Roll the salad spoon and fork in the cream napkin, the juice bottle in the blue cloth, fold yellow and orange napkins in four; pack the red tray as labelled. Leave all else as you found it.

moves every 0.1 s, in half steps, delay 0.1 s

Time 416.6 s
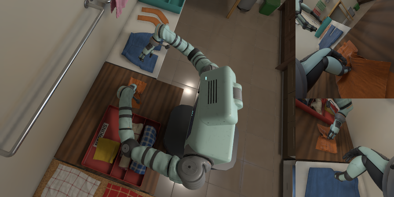C567 R513723415500600500415500447048t513509604i518570605m503570605e593717422 L494752365499600499470499405000t514466604i517451604m502457605e494709272

Lt503470481
hold
Lm501514492
L501504498t502470481
hold
Li499520490
hold
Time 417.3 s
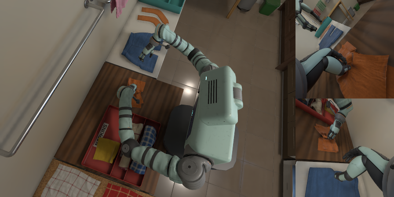C567 R513723415500600500415500447048t513509604i518570605m503570605e593717422 L494752365499600500470499405000t516464603i518451604m503458605e494709272

hold
L502504497
hold
hold
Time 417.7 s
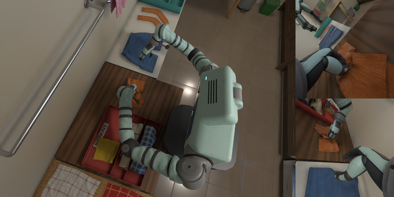C567 R513723415500600500415500447048t513509604i518570605m503570605e593717422 L494752365499600500470500405000t516464603i516451604m503459605e494709272

hold
hold
L501506496
hold
L501504496
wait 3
L501492498
L501488496500502500500
L501482496
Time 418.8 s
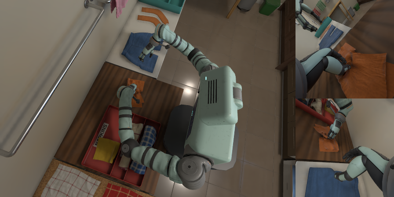C567 R513723415500600500415500447048t513509604i518570605m503570605e593717422 L494751365499600499470499405000t517463602i516451604m503460604e494709272

L502478497t501472482i501522490m501508495
L502474497
L502474497
L501472498501500498500i501524488m500504498
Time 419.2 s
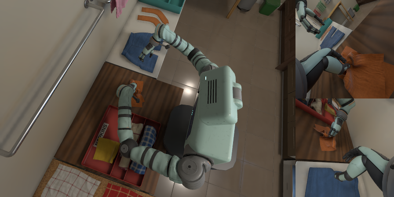C567 R513723415500600500415500447048t513509604i518570605m503570605e593717422 L494747365499600500469499405000t517460601i516449605m504468600e493707271

L501470498t501474483
L501470496
L501470496
L501468498
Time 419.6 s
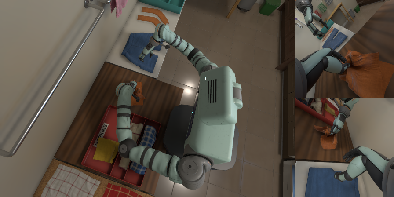C567 R513723415500600500415500447048t513509604i518570605m503570605e593717422 L494742365500600500469500405000t518458601i516448605m504471599e491704271

L501466498
L501466496
L501464496
L499462497
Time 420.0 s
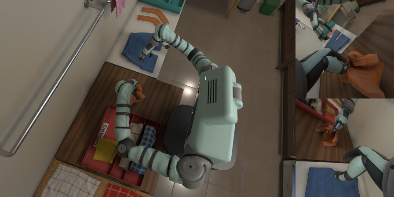C567 R513723415500600500415500447048t513509604i518570605m503570605e593717422 L493734365500600500469500405000t518458601i516448605m504471599e490700271

L501460498
L501458498
L499458497
L499456497
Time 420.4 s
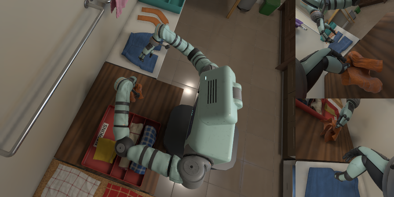C567 R513723415500600500415500447048t513509604i518570605m503570605e593717422 L493725365500600500469500405000t518458601i516448605m504471599e488695272

L501458496
L502474497
L501490498
hold
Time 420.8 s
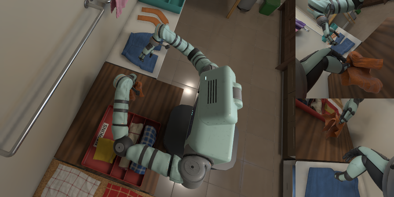C567 R513723415500600500415500447048t513509604i518570605m503570605e593717422 L493719365500600500469500405000t518458601i516448605m504471599e487691272

hold
hold
hold
L502498497
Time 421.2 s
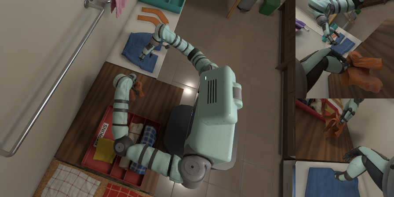C567 R513723415500600500415500447048t513509604i518570605m503570605e593717422 L493719365500600500469500405000t518458601i516448605m504471599e487691272

hold
hold
hold
hold
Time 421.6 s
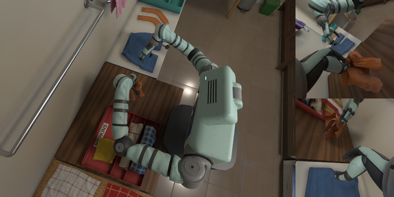C567 R513723415500600500415500447048t513509604i518570605m503570605e593717422 L493719365500600500469500405000t518458601i516448605m504471599e487691272

hold
hold
hold
hold
hold
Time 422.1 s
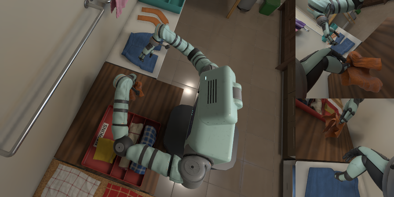C567 R513723415500600500415500447048t513509604i518570605m503570605e593717422 L493719365500600500469500405000t518458601i516448605m504471599e487691272

hold
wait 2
R499490494493508493500t500497500i500502500m500502500 L498490489501492498500
R496484495485514486500 L495482482499484497500
R494480494484514485500 L493478481501482496500
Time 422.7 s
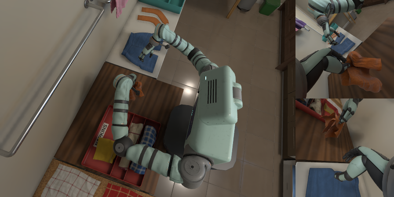C567 R513723414502600497414500449049t513509604i518570605m503570605e592716423 L493718364501600500471500404000t518458601i516448605m504471599e487691271

R496480492484516485500 L493478481501482496500
R496480492485516486500 L493480481501482496500
R497482493484516487500 L493480481501482496500
R497482491483514486500 L492480480501480496500
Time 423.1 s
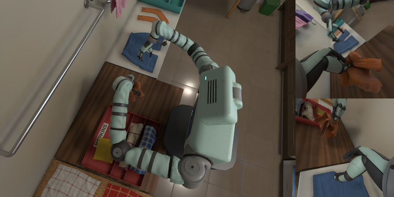C567 R512719413512598486410505458052t513507604i518572605m503572605e590709426 L491715361503600500483501401000t518458601i517448605m504471599e485688266

R495482489484514485500 L493480481501480496500
R494482491484516485500 L493480481501482496500
R495482489483516486500e485486505 L493480481501482496500
R496482488483516486500e486488503 L493480481501482496500
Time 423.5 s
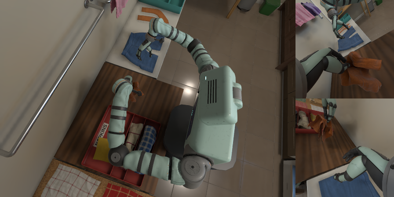C567 R511716411522593470406512469052t513507604i518572605m503572605e589703429 L489711357507600502500502400000t518458601i517448605m504471598e483685262

R494484487484514485500e486486503 L493480481501482496500
R494482487484514485500 L493480481501482496500
R494482487485516486500 L492482480499482497500
R494482487484516487500 L492482483499480497500
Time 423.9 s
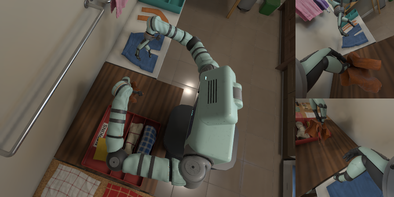C567 R510712408528585455405520477052t513507604i518572605m503572605e586700430 L487707353510599503514502401000t518458601i517448605m504471598e482682257

R494484487483514486500 L493480481501480496500
R494484487484514485500 L493480481501482496500
R495484485484516485500 L493482481501482496500
R495482485484516485500 L493482481501482496500
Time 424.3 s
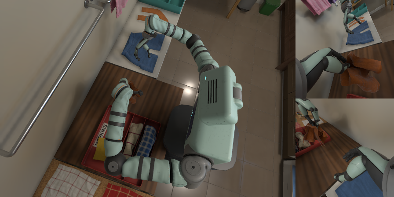C567 R508709405531575441405529486052t513507604i518572605m503572605e585696430 L485703350512599505529501404000t518458601i517448605m504471598e481679253

R495482485484516485500 L493482481501482496500
R494484484485516486500 L493482481501482496500
R495484482487516487500 L493482481501482496500
R495482482488518485500 L493482481503482495500
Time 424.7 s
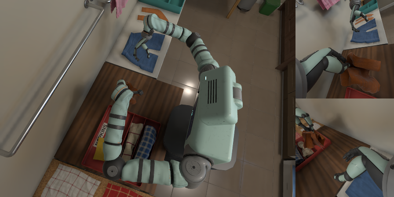C567 R506705402532563429408539493052t513507604i518572605m503572605e584694431 L483700346515599507542500409000t518458601i517448605m504472598e480675250

R495482482489520483500 L494484480505482496500
R496482481491520485500 L493484478505482496500
R494482480493520486500 L492482480506482494500
R493484478491520485500e493494500 L493482481506482494500
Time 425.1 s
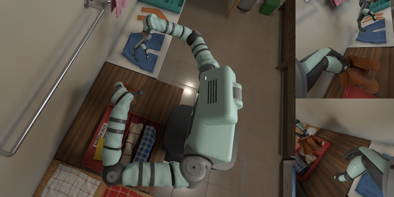C567 R505702398528553420413549503052t513507604i518572605m503572605e584691432 L482697342517598513555501416000t519458601i517448605m504472598e480673245

R494482477491520485500e490496501 L493484481505482496500
R494482477492518483500 L493484481505482496500
R494484477492518483500 L494484480506482494500
R493482474491520485500 L493484478507482497500
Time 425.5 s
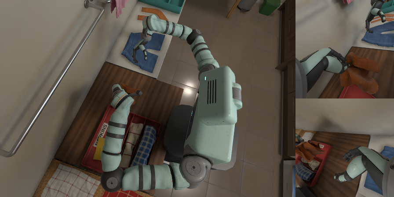C567 R503698393521544413421561511052t513507604i518572605m503572605e583688432 L480694339519596519566502425000t519458601i517448605m504472598e480671240

R494482472491520485500 L494484480505484496500
R493482474491520485500 L493484481506484494500
R493482474492520483500 L493486481506482494500
R493482471494520484500 L493486481505482496500
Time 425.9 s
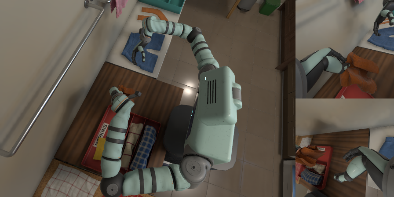C567 R500695388513536407432571518052t513507604i518572605m503572605e582685433 L478691335519594527576503435000t519458601i517448605m504472598e481669236

R491482470493520486500 L493484481505482496500
R492482468491520485500 L494484480505482496500
R494482470491520485500 L494486480505482496500
R494482470491520485500 L493486481506482494500
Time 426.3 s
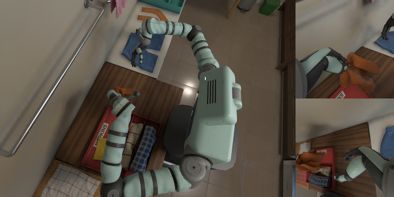C567 R498691381502529404445580523053t513507604i518572605m503572605e581681433 L476688331518593533584503446000t519458601i517448605m504472598e482667232

R492482468492518483500 L493486481506482494500
R490482467492518483500 L493486481505482496500
R491482466491520485500 L493486481505484496500e503500488
R491482466491520485500 L494486480505484496500
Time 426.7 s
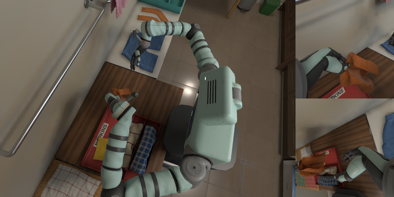C567 R495688375491523403460588525053t513507604i518572605m503572605e578678432 L474685328517590539591501459000t519457601i517448605m504472598e483664228

R492482468493518486500 L495486482505484496500
R497488479497512491500 L498490489504490498500
hold
hold
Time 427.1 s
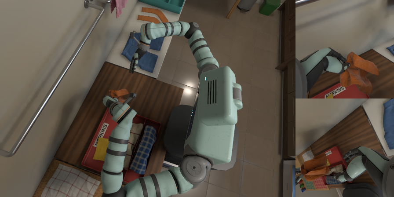C567 R493685369481519404473593524053t513507604i518572605m503572605e575675432 L473683325515588544595500468000t519457601i517448605m504472598e484663225

hold
hold
hold
hold
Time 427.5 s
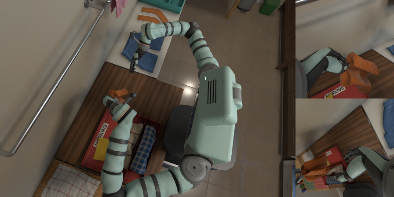C567 R493685369481519404473593524053t513507604i518572605m503572605e575675432 L473683325515588544595500468000t519457601i517448605m504472598e484664225

R502496497499500502500t500502500i500499500
R499498490497498508500t500507500i500495500m500495500 L499496504500508500500
R498498484498498513500 L496496509500518500500
R499498483499498516500i500495500m500495500 L495496511500522500500
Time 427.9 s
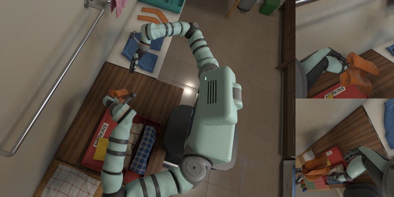C567 R493685368481518404470593523050t513508604i518570605m503571605e575676432 L473683325516588544594500466000t519457601i517448605m504472598e484664226

R499498483496500517500t500505500i500495500m500495500 L496494509502522501500
R498498482496500517500i500495500m500495500e501530498 L498494511502522501500
R498498482498498518500t500508499i499494499m500497499 L498496511500522500500
R499498483496498517500t500500501i500498500m500499500 L497496512500522500500
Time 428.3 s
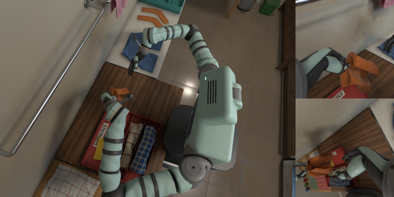C567 R492685364479514403459589521037t513515604i518564605m504564605e576681432 L471682328523588541587500450000t519457601i517448605m504472598e483667227

R499498483496498517500t500507499i500495499m500497499 L497496512501522498500
R498498482496498517500t501516496i500489498m500493499 L497496512500522500500
R498498482496500517500t500499500i500501500m500500501 L497494512502522501500
R499498483496500517500i500505501m500502501 L498494511502522501500
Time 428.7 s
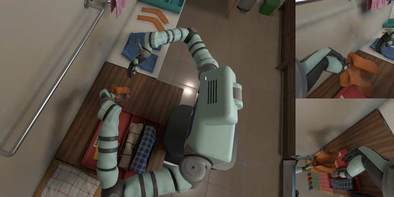C567 R491685361480509402447583518024t513523603i518557604m504560604e576686431 L470682331530588536577500436000t519457601i517448605m504472598e482670230

R500498481496498517500 L498496511500522500500
R499498483499498516500 L497494512500522500500
R498498482499498516500 L497494512502522501500
R498500482496498517500t500499500 L496496509502522501500
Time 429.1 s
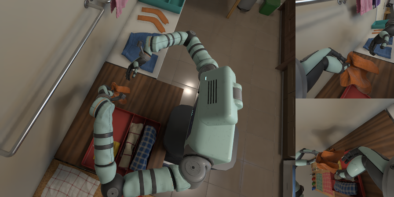C567 R491685357480504402437576516032t513518604i518562605m504562605e576691430 L470682334536588530565500424000t519457601i517448605m504472598e481672235

R498498482496498517500 L498496511500522500500
R499496483496500517500 L497494512500522500500
R499498483496500517500 L497494512500522500500
R498498482496498517500 L500494512500522500500
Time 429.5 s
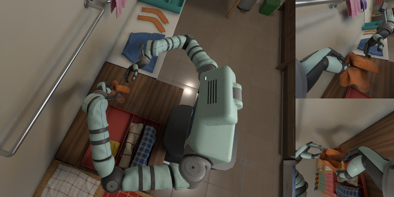C567 R490685353480499402427567514033t513517604i518562605m504562605e575697429 L468681337540588524550500414000t519457601i517448605m504472598e480673241

R499498483497498515500 L498496511500520500500
R500498488499500509500 L498498506500512500500
hold
hold
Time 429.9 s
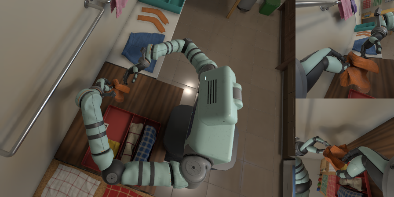C567 R489685351482495402421560512033t513517604i518562605m504562605e575702427 L468681339544588518538500407000t519457601i517448605m504472598e480673247

hold
L502496497
hold
hold
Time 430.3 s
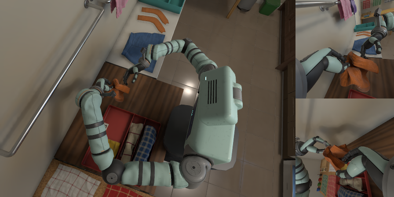C567 R489685351481495402421560512033t513517604i518562605m504562605e575702427 L468681339543588518538500407000t519457601i517448605m504472598e480673247

R499496490
R498496482
R497496479
R497494479
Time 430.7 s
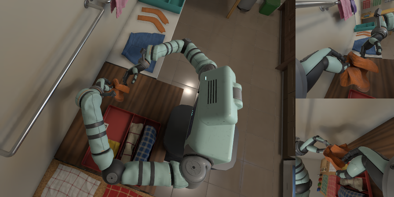C567 R489685349482495402421560512033t513517604i518562605m504562605e573702426 L468681339543588518538500407000t519457601i517448605m504472598e480673247

R499496480
R499496480
R497496479
R497496479
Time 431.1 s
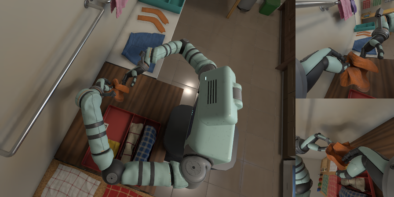C567 R488685345482495402421560512033t513517604i518562605m504562605e570702425 L468681339543588518538500407000t519457601i517448605m504472598e480673247

R498496482
R498496482
hold
R502496494
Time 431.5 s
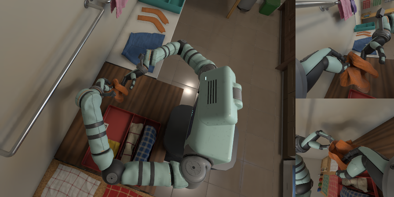C567 R487685341482495402421560512033t513517604i518562605m504562605e566703423 L468681339543588518538500407000t519457601i517448605m504472598e480673247

hold
hold
hold
Rt500503500i500497500m500496500
Rt500504500i500496500m500495500
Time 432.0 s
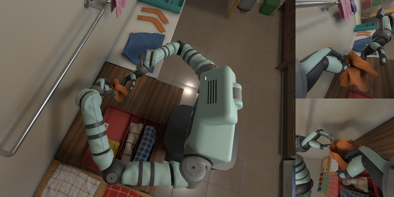C567 R487685340482495402421560512033t513517604i518562605m504562605e566703423 L468681339543588518538500407000t519457601i517448605m504472598e480673247

Rt500504500i500495500m500495500
Rt500504500i500496500m500495500
Rt500503500i500496500m500495500
Rt500503500i500495500m500495500
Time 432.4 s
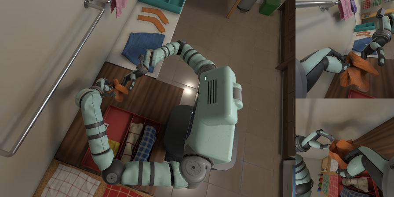C567 R487685340481495402421560512024t513521604i518557605m504557605e566703423 L468681339543588518538500407000t519457601i517448605m504472598e480673247

Rt500503500m500495500
Rt500503500i500495500m500495500
Rt500504500i500495500m500495500
Rt500504500i500495500m500495500
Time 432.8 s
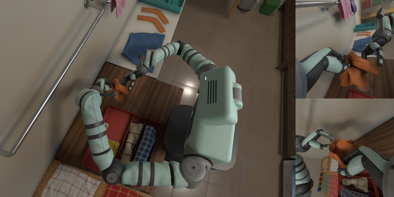C567 R487685340481495402421560512014t513525604i518552605m504550605e566703423 L468681339543588518538500407000t519457601i517448605m504472598e480673247

Rt500504500i500495500m500495500
Rt500504500i500495500m500495500
Rt500504500i500495500m500495500
Rt499504500i500494500m500495500
